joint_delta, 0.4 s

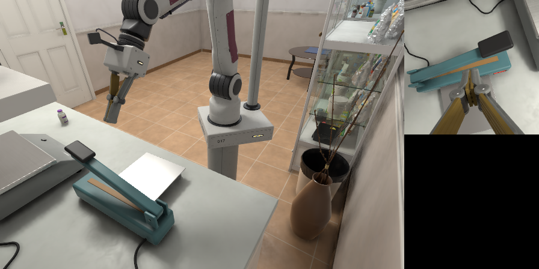R joints 48 4 102 2 39 -3, 398 -411 259, 40 -41 -82, -72 -70 0, 0. Camera 936 -266 540, -81 13 -57, 19 98 -3

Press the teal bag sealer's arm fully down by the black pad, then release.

R546582428473485537501
